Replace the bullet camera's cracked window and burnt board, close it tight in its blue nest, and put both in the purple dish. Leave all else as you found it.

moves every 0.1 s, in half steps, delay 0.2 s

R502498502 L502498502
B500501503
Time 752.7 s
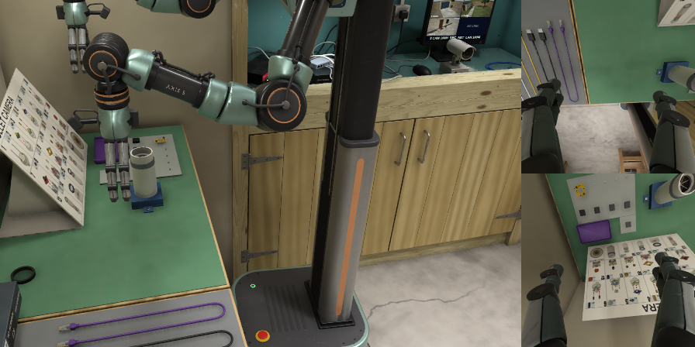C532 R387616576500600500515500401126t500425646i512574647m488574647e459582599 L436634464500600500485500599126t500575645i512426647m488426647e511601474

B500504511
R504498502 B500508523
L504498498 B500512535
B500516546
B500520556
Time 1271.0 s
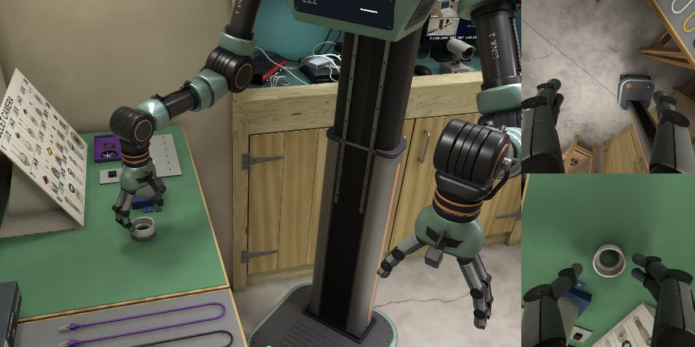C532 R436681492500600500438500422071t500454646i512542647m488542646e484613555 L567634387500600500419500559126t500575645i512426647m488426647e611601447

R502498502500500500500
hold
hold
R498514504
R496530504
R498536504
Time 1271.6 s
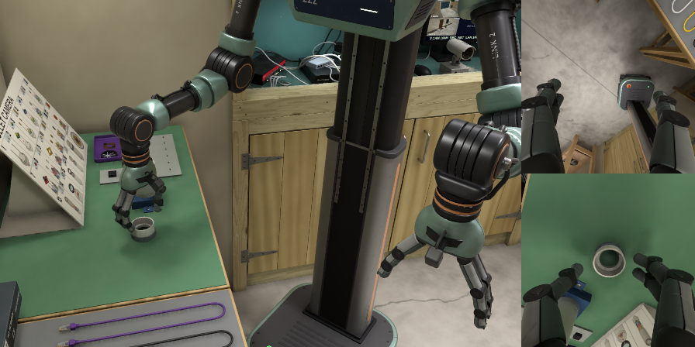C532 R436682492500600500438500422071t500455646i512543647m488544647e484613555 L567634387500600500419500559126t500575645i512426647m488426647e611601447

R500530502
R500528502
R500526502
R502516502
hold
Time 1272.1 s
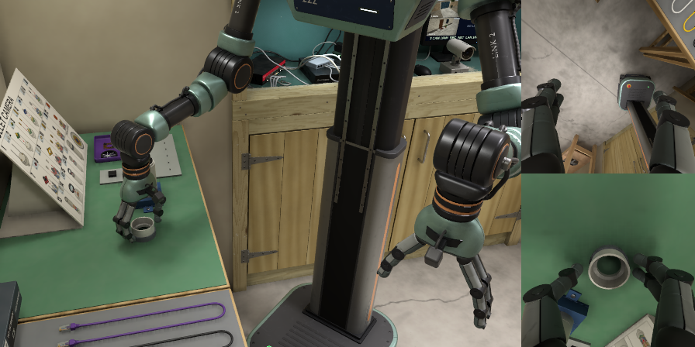C532 R435691493500600500438500422071t500455646i512543647m488544647e484613553 L566634387500600500419500559126t500575645i512426647m488426647e611601447

hold
hold
Rt500508500i500492500m500492500
Rt500512500i500488500m500488500
Rt500512500i500488500m500488500
Rt500503500i500498500m500498500
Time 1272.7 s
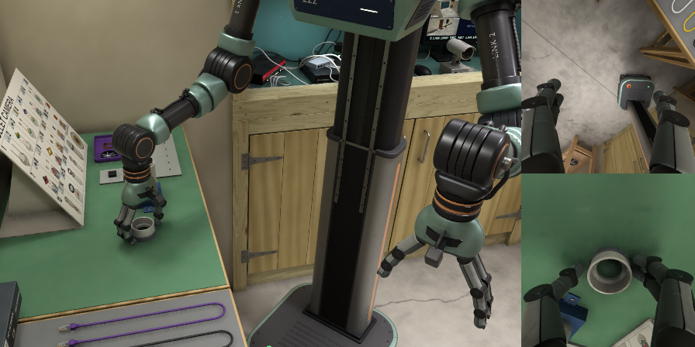C532 R435691492500600500438500422065t500458646i512541647m488540647e484613553 L567634387500600500419500559126t500575645i512426647m488426647e611601447

Rt500507499i500495499m500495499
Rt500518495i500487497m500487497
Rt500528491i500479495m500479495
Rm500479495
Rt500527491i500477494m500477494
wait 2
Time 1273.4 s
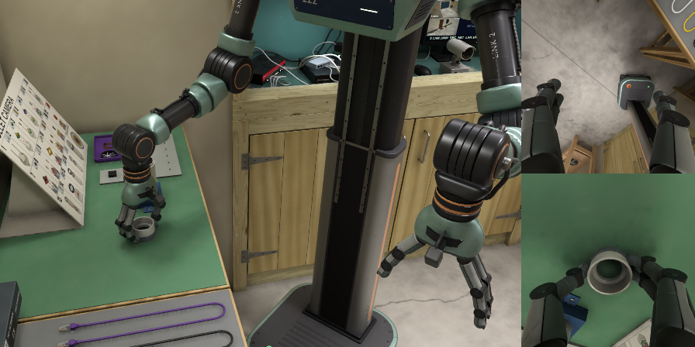C532 R435691493500600500438500422050t500467645i512534646m488534646e484613553 L566634387500600500419500559126t500575645i512426647m488426647e611601447

hold
R500476504500496500500
R497452508500486500500
R492444517500458500500
R487448531500430500500
R484452538500412500500
R482452540500406500500
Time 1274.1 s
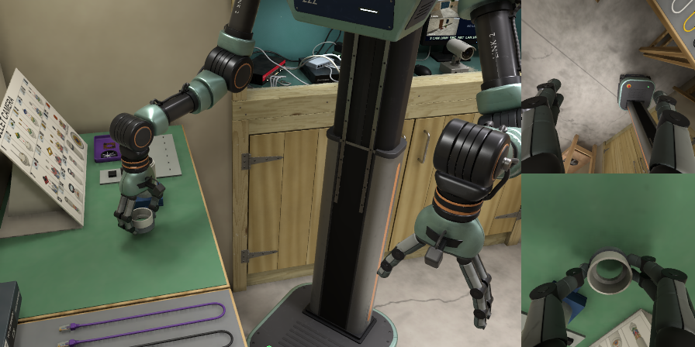C532 R434683495500600500455500411050t500467645i512534646m488534646e483613558 L567634387500600500419500559126t500575645i512426647m488426647e611601447

R482452540500404500500
R482452538500404500500
R484454538502404500500
R484454538502404500500
R484454540500404500500
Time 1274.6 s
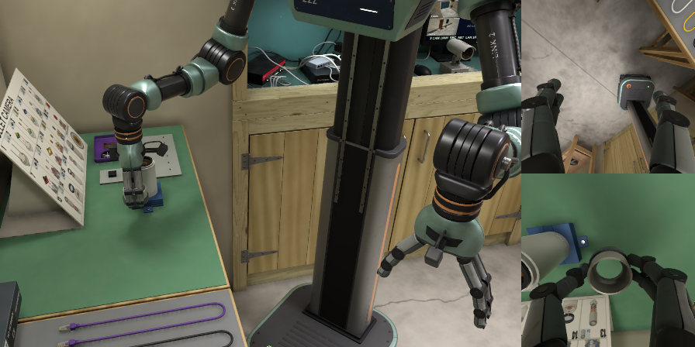C532 R429671504500600499537499407050t500467645i512534646m488534646e476611570 L566634387500600500419500559126t500575645i512426647m488426647e611601447

R482454540500404498500
R485458543502400500500
R490464541500400500500
R501480544500398500500
R513496546500398500500
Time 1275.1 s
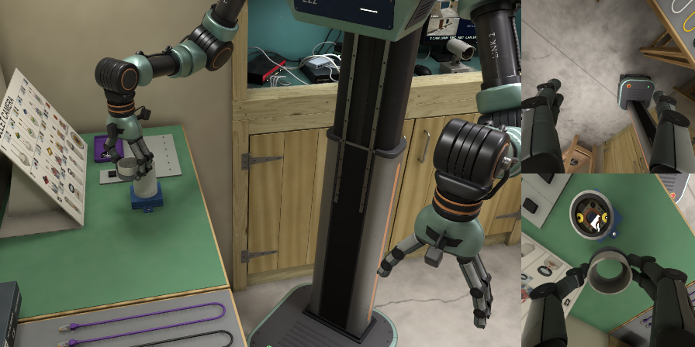C532 R425660515500600500595500469050t500467645i512534646m488534646e468605583 L566634387500600500419500559126t500575645i512426647m488426647e611601447

R521506549502398500500
R519506546502400500500
R516506538500418500500
R513504530500436500500
R508502517500464500500
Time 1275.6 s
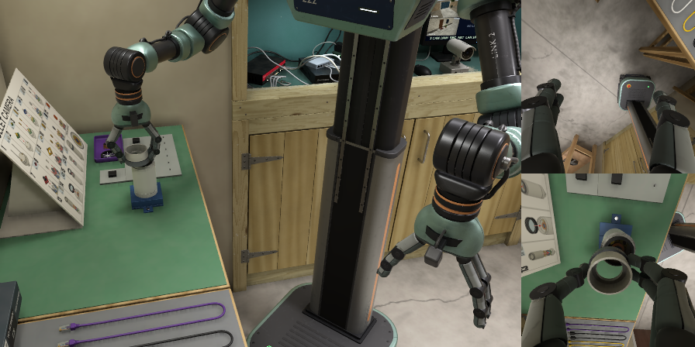C532 R428659526500600501585500553050t500467645i512534646m488534646e466599597 L567634387500600500419500559126t500575645i512426647m488426647e611601447

hold
hold
R502498502500500500500
hold
hold
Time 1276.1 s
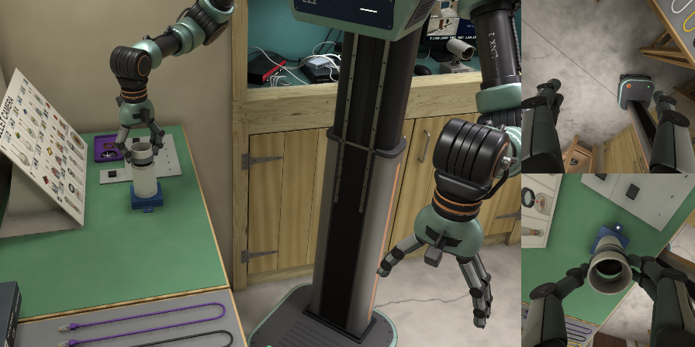C532 R429660529500600500571500571050t500467645i512534646m488534646e466597599 L566634387500600500419500559126t500575645i512426647m488426647e611601447

hold
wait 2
R502500500500500498500
R502502502
R502504502500500498500
R502504502
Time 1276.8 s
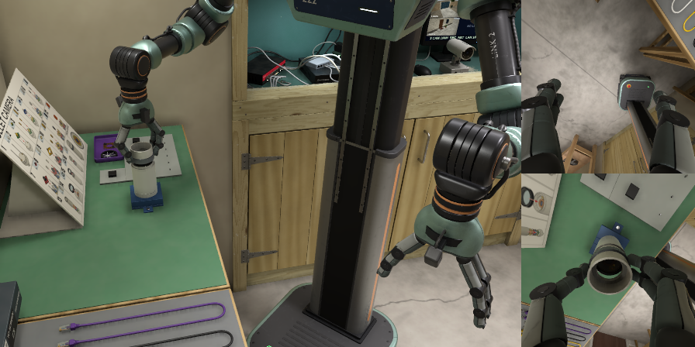C532 R430660529501600500570499571050t500467645i512534646m488534646e466597599 L566634387500600500419500559126t500575645i512426647m488426647e611601447

R502504502
R500504502
R502504502
R502504500
R502506500
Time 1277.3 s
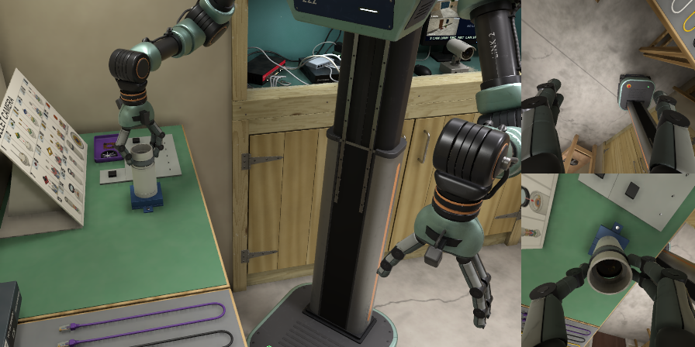C532 R430662529501600501571499571050t500467645i512534646m488534646e466598599 L566634387500600500419500559126t500575645i512426647m488426647e611601447

R500506502
R502506502
hold
R502498502
hold
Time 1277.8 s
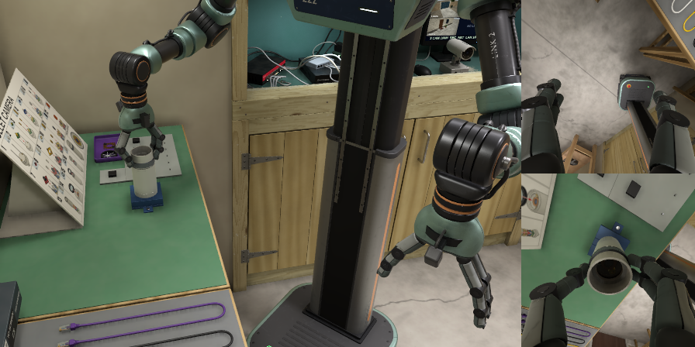C532 R430663529501600501570499571050t500467645i512534646m488534646e467599598 L567634387500600500419500559126t500575645i512426647m488426647e611601447

hold
hold
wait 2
R502498502500546502500
R502500502500592502500
R502500502500616502500
